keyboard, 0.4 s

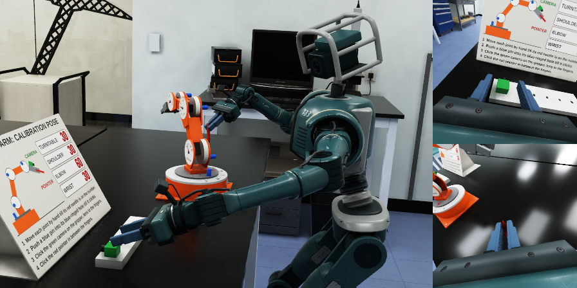R -8 417 1969, -64 58 -50, -62 0 79, 11. L -187 477 1074, -92 38 13, 15 1 99, 54. Base. Camera 546, 1 24 97, 100 -4 0

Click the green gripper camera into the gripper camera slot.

R> x10 L> a13 f25 w3
